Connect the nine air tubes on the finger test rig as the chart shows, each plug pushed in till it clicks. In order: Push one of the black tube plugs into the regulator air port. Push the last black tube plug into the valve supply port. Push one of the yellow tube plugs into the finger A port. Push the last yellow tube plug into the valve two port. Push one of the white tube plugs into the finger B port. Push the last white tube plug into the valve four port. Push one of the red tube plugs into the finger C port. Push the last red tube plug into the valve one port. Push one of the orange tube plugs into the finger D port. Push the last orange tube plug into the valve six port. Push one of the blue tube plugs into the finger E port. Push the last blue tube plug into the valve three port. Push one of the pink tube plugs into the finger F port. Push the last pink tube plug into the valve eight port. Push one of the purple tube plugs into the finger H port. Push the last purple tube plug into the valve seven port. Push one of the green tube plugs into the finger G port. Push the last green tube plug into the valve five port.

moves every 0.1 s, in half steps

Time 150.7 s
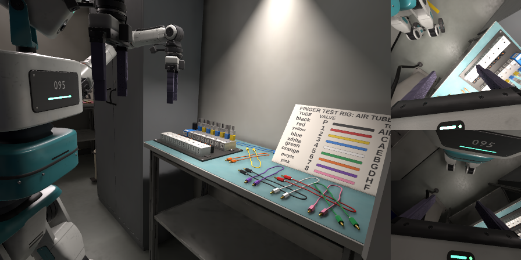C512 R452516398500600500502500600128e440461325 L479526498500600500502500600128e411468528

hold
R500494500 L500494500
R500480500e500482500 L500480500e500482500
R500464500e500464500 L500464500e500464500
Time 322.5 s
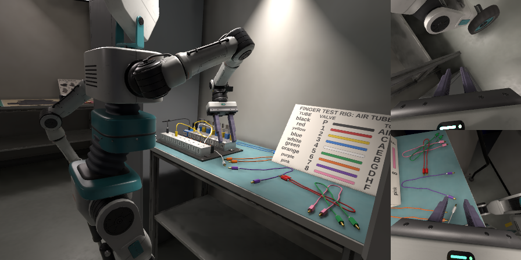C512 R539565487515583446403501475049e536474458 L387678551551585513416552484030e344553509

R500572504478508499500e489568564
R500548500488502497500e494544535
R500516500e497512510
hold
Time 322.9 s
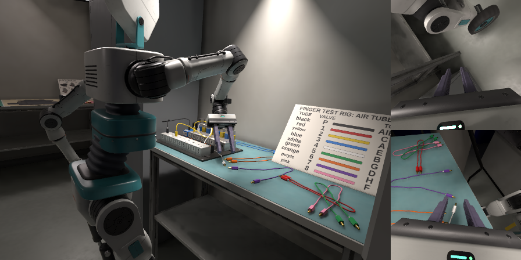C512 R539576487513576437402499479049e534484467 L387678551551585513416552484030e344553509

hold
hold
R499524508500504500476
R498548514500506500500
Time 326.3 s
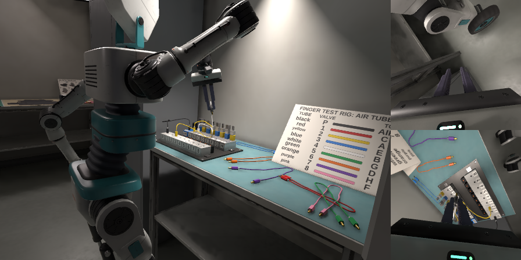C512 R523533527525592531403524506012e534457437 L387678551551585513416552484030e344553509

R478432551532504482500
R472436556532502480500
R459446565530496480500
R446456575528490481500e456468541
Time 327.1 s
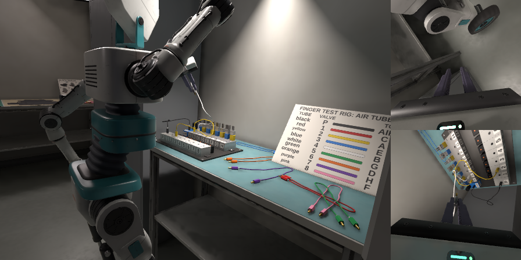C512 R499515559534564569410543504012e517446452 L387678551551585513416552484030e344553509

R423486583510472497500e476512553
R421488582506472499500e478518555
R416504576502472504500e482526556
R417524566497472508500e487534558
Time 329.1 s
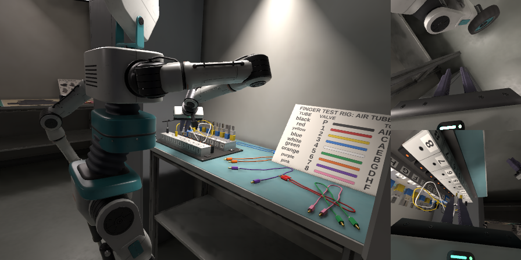C512 R491565540485564575402499480012e548493438 L387678551551585513416552484030e344553509

R517522512
R505506506
hold
R500500500
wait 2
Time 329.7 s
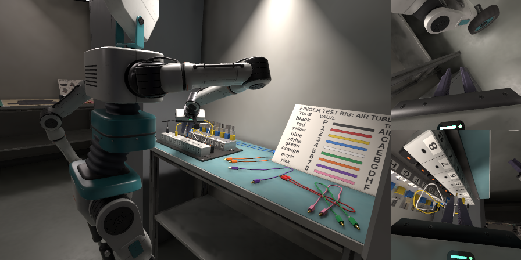C512 R493567541485565575402500480012e548495438 L387678551551585513416552484030e344553509

hold
hold
hold
R500498500
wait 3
R500504502
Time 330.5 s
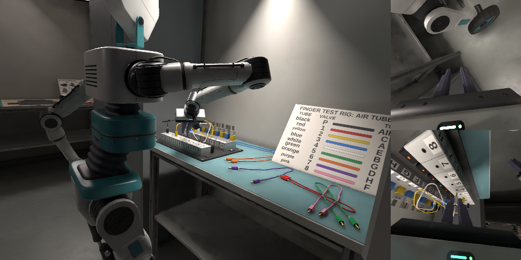C512 R493567541485565575402500480012e548495438 L387678551551585513416552484030e344553509

R500508502
R500512502502500498500
R500512502
R498508502
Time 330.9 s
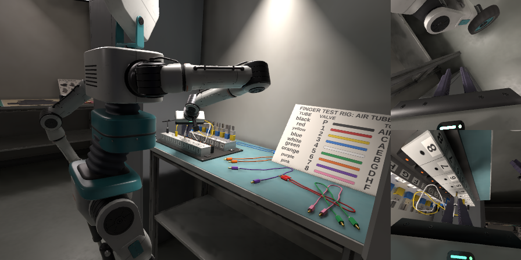C512 R493569541486564575402501480012e549497439 L387678551551585513416552484030e344553509

R498506502
R500506504
R500506504
R498506502
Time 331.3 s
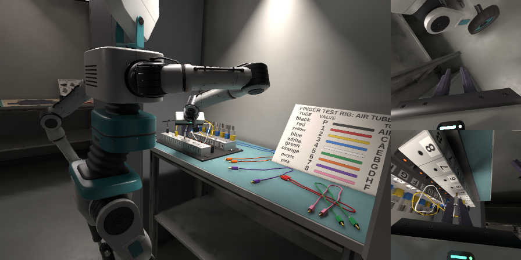C512 R492571542486564575402501480012e549499439 L387678551551585513416552484030e344553509

R498506500
R500506500
R500506498
R500506500
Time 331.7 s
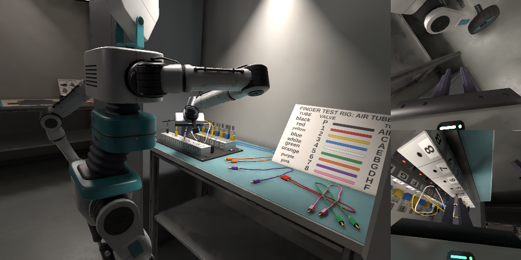C512 R492571542486564576402501480012e549500439 L387678551551585513416552484030e344553509

hold
hold
R500512500
R500518500
R500524500
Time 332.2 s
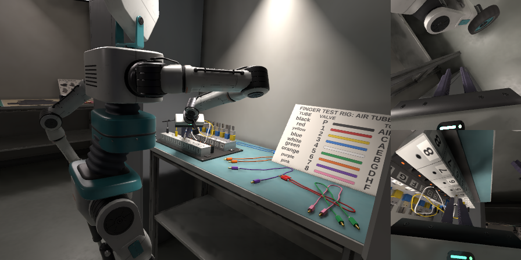C512 R492573542486564576402501480012e549502439 L387678551551585513416552484030e344553509

R500526500
R500530500
R500530500
hold
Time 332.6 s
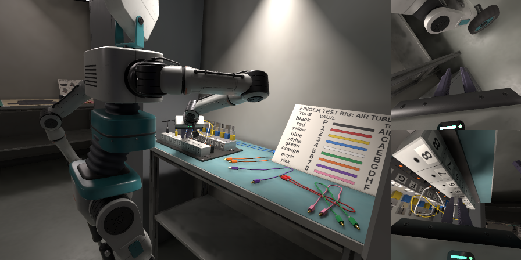C512 R493574542485562577402502480012e549505438 L387678550551585513416552484030e344553509

hold
R500518498
R500508498
R500502498
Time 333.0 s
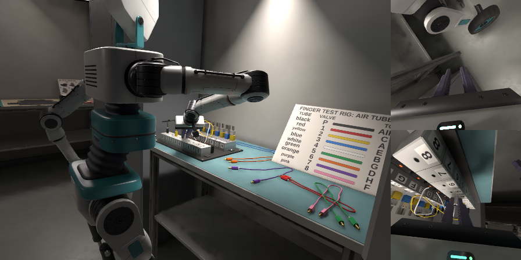C512 R493574542485563576402501480012e549504438 L387678551551585513416552484030e344553509

R500496498
hold
R500496498498500500500
hold
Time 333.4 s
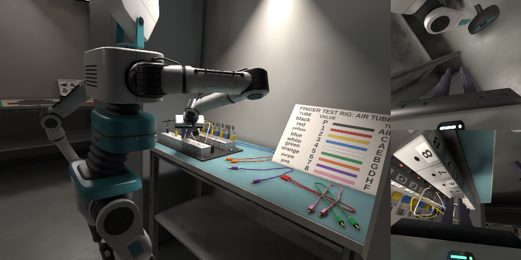C512 R493574542486564575402501481012e549503439 L387678551551585513416552484030e344553509

hold
R500496498500500500510
hold
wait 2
R500496498
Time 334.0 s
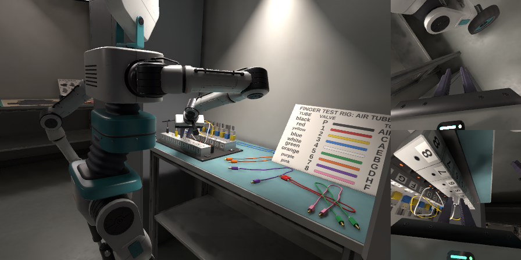C512 R492574542485564575402500481022e549502439 L387678551551585513416552484030e344553509

Re500490502
R502496498
R502476482
R506452463
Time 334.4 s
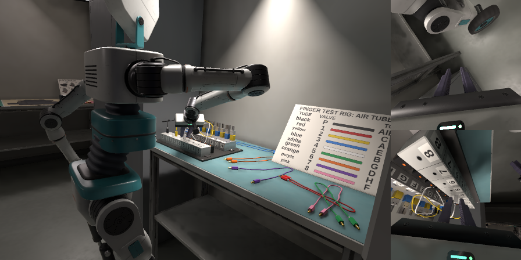C512 R493571540486564575402501481022e549499438 L387678551551585513416552484030e344553509

R508428461500500500503
R506414467500502502522
R510408479503508506500e485422455
R513414488503516510528
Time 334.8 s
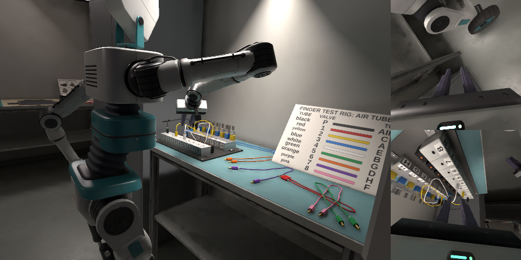C512 R495553533487563576401499484039e548484427 L387678551551585513416552484030e344553509

R518444498506524513500
R523476505508530515500
R525492507508534515500
R525496507508534515500
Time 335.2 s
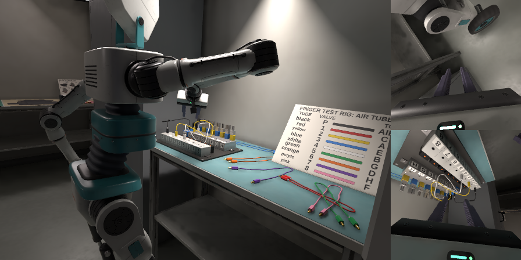C512 R499545533497559581401488505050e548486424 L387678551551585513416552484030e344553509

R527496507510534513500
R529496505509536509500e507530523
R530496503509536507500e502522532
R530498503509536507500e500520536
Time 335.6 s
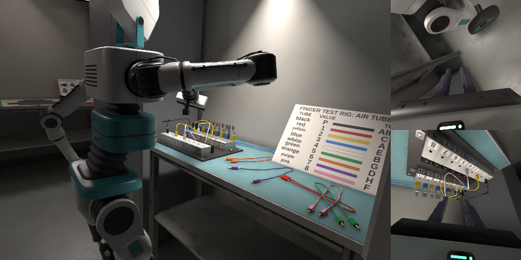C512 R506544534515554583407479530050e549493428 L387678551551585513416552484030e344553509

R534498502509536505500
R536496500508536503500
R538496498509536505500
R540498495509536507500
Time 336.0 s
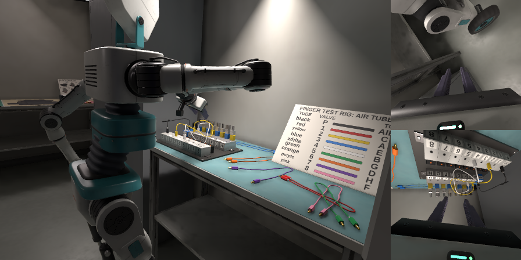C512 R514544534535550579420472553050e549498436 L387678551551585513416552484030e344553509

R541498493509534511500e495514523
R539500491508534515500
R537500490506530519500
R537502488504528522500
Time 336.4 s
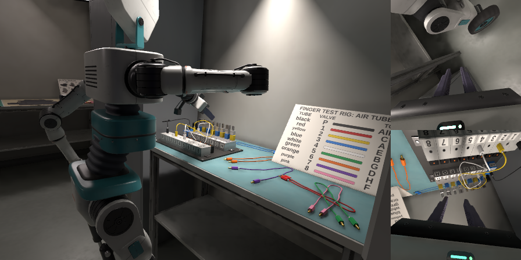C512 R522543533549550571439460569050e549501439 L387678551551585513416552484030e343553509

R537502486503526526500
R536504484503524528500
R536506482501522530500e507500459
R532504482501518530500
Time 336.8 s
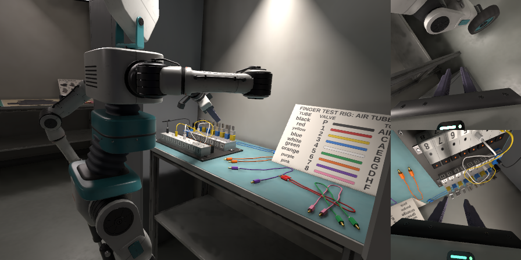C512 R531544529550560563463449578050e550502433 L387678551551585513416552484030e343553509

R517502488500510518500
R506502495
R500500500500500500500
hold
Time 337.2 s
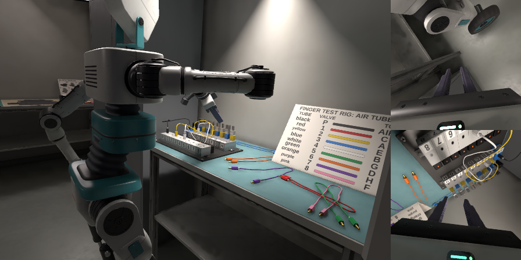C512 R533545528547564561471446579050e550502430 L387678551551585513416552484030e343553509

R500500500
hold
R507502495501504508500
R522504483501510522500
R531506476498514532500
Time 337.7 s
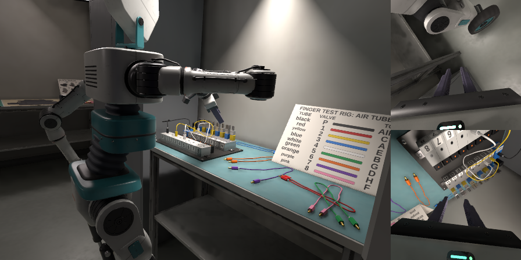C512 R535545526545567559479444580050e550503426 L387678551551585513416552484030e343553509

R533508472498514534500
R531510472498512534500
R531512470498512536500
R533512468498512536500e494498446
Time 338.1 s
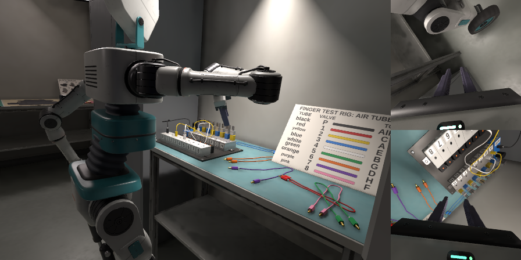C512 R542547520530579554503443582050e550504414 L387678551551585513416552484030e343553509

R532514466498512536500
R532514464498512534500
R532514460498512534500
R533512458500512534500
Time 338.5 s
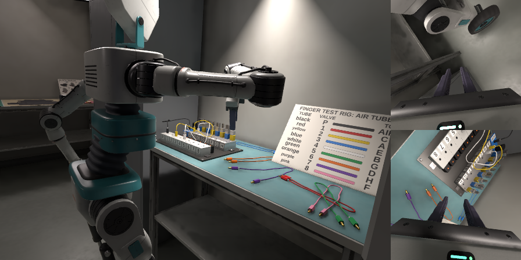C512 R550550511512586550525448582050e548505404 L387678551551585513416552484030e344553509

R535514456500512536500
R537514453498512536500
R539514451498514534500
R542514449500516532500
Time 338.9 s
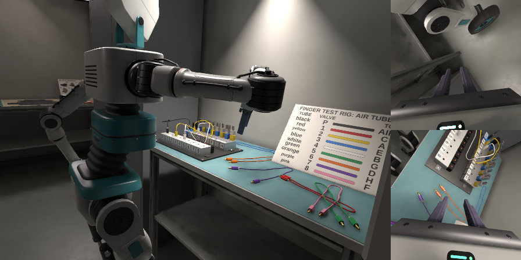C512 R558553501493587550546459578050e545507396 L387678551551585513416552484030e344553509

R544514445500516532500
R544514443502518532500
R547514440502520532500
R549516436502520532500
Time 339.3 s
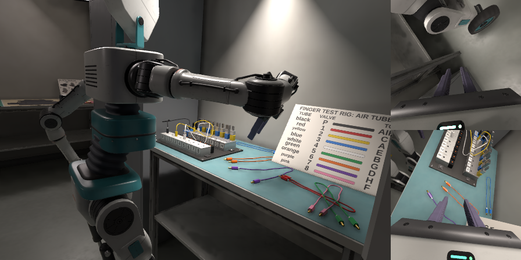C512 R568556488479583552566472570050e542510390 L387678551551585513416552484030e344553509

R551516436503520530500
R555516433503522530500e495502491
R556516429503524528500
R557520431503524526500
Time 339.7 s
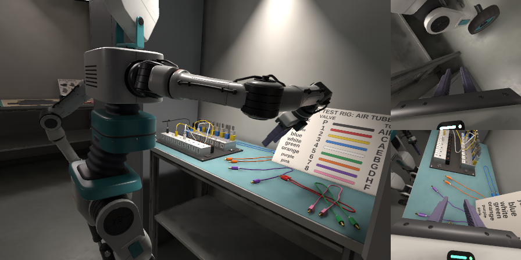C512 R580560474470575559581488557050e541511388 L387678551551585513416552484030e344553509

R555532433503524526500
R544552447504520520500
R526574467501512510500
R512566484498506504500
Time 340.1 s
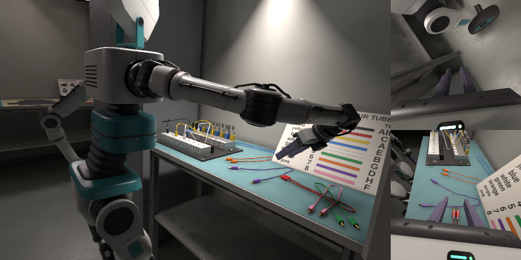C512 R589571462467568565589499545050e542516391 L387678551551585513416552484030e344553509

R506532495
hold
hold
hold
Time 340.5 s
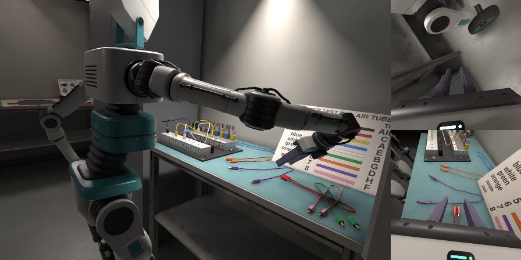C512 R590575461468568565590500544050e542517392 L387678551551585513416552484030e344553509

hold
R500500500500500500469
hold
hold
hold
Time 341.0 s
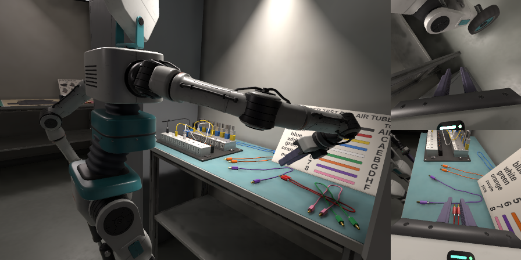C512 R590575461468568565590500544019e542517392 L387678551551585513416552484030e344553509

hold
hold
R503508492500498500500
R507524477500494500500
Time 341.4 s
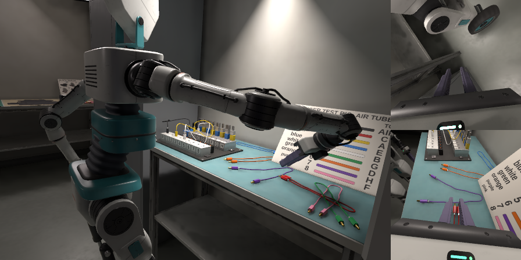C512 R591576460467568565589500545019e542518392 L387678551551585513416552484030e344553509

R510536469500492500500
R509538471500492500500
R506534479500492500500
R503528488
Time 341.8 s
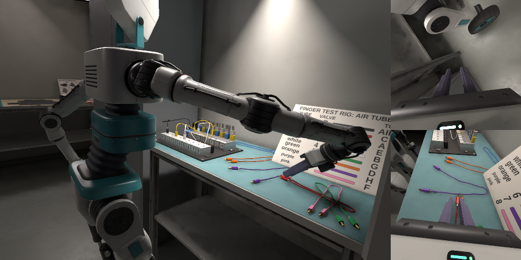C512 R592584454463568563586500550019e544521400 L387678551551585513416552484030e344553509

R502524496
R502522498
R504518504
R511508507
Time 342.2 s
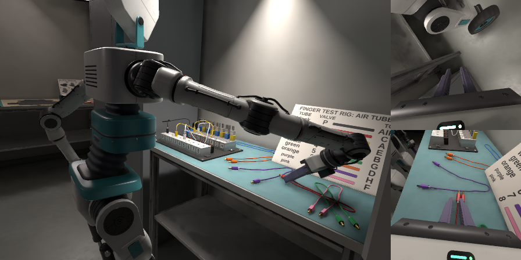C512 R593588454463568563586500550019e545523405 L387678551551585513416552484030e344553509

R515502508
R513500509
R505502506
R494502501
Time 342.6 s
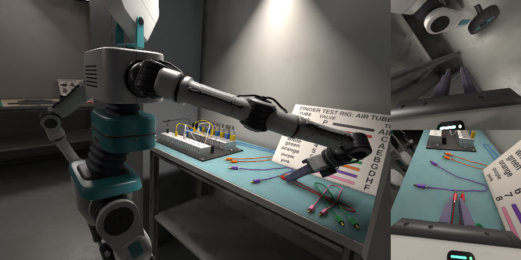C512 R595588456463568563586500550019e547523414 L387678551551585513416552484030e344553509

R485502506
R484500516
R490500517500500500481
R495502509
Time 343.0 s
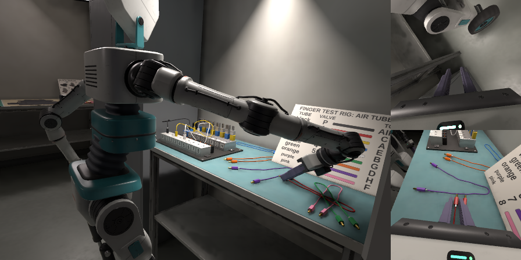C512 R592588458463568563586500551018e545524404 L387678551551585513416552484030e344553509

R498504502
hold
hold
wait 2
R502464496493498495500e498468468
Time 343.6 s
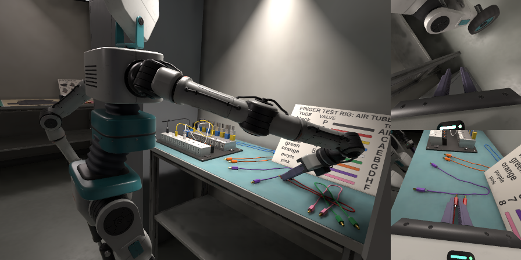C512 R592588459463568563586500550012e545524404 L387678551551585513416552484030e344553509

R503422492489496491500
R505400487489492489500
R507398487493490489500
R509396489495490489500
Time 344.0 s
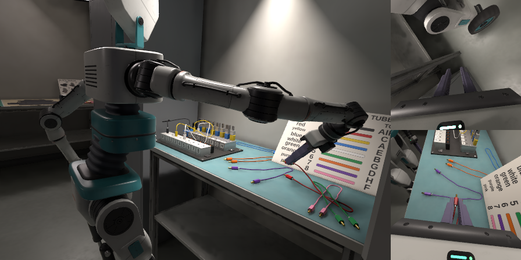C512 R593569456466576556584497555012e544513396 L387678551551585513416552484030e344553509

R509394489497490488500
R509392491498492486500
R511394493498496484500
R513394494498498482500
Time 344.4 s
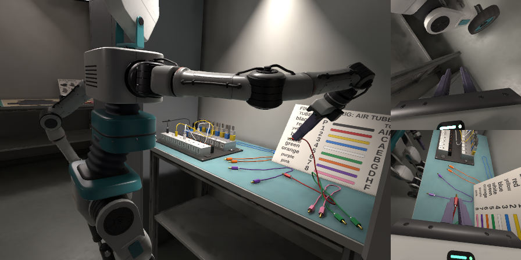C512 R595545454472581552580489559012e544504394 L387678551551585513416552484030e344553509

R516394496498500480500e500454500
R516394498499500478500e496452498
R516394498499502478500
R518394496499506476500
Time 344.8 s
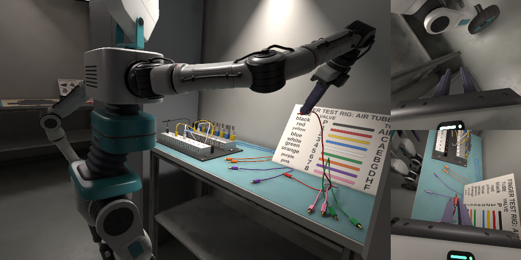C512 R599521453486585552577477559012e544494394 L387678551551585513416552484030e343553509

R520392496499508474500
R518392498499508472500
R516392500499508472500
R512392503499508470500
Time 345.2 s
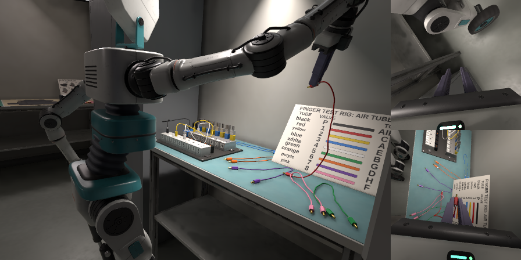C512 R602500453504586551575463555012e543485396 L387678551551585513416552484030e343553509

R510392503498508468500e489452505
R508390503498508468500e485450506
R506390503496508468500
R508390501496510468500
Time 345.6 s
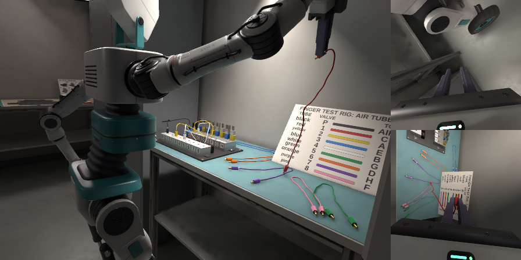C512 R605473453530582549566445551012e540474398 L387678551551585513416552484030e344553509

R508396499498510468500
R506436499499506478500
R502480500
hold
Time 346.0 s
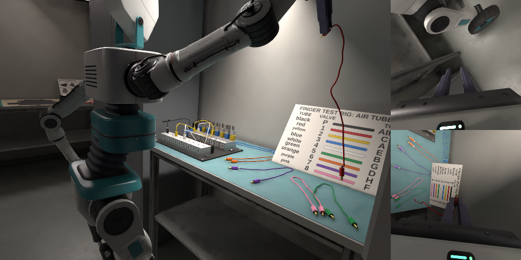C512 R606458453545576546559436549012e537468400 L387678551551585513416552484030e344553509

hold
hold
R500500500
hold
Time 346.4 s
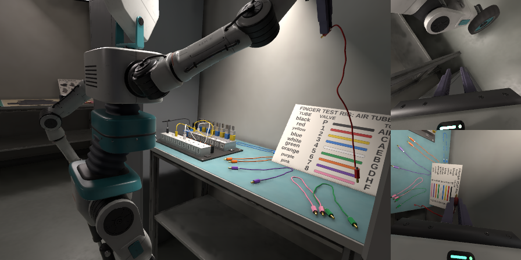C512 R606458453545576546559436549012e537468400 L387678551551585513416552484030e343553509

hold
hold
hold
hold
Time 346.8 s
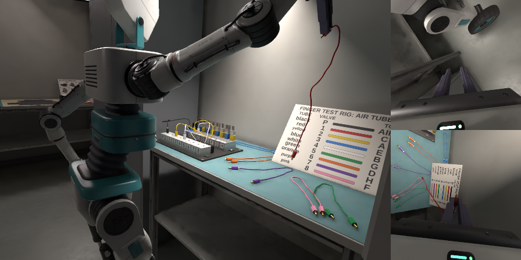C512 R606458453545577546559436549012e538468400 L387678551551585513416552484030e343553509

hold
hold
hold
hold
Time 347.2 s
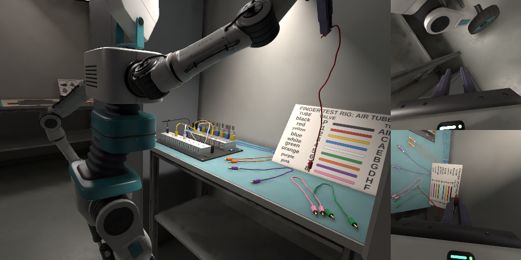C512 R606458453545577546559436549012e538468400 L387678551551585513416552484030e343553509

hold
hold
hold
hold
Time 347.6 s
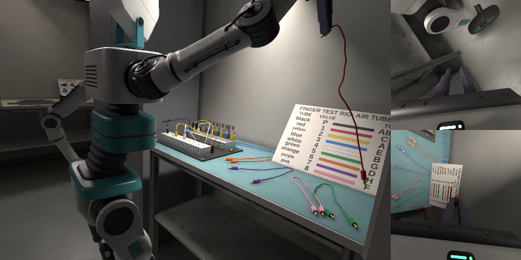C512 R606458453545577546559436549012e538468400 L387678551551585513416552484030e343553509

hold
hold
hold
hold
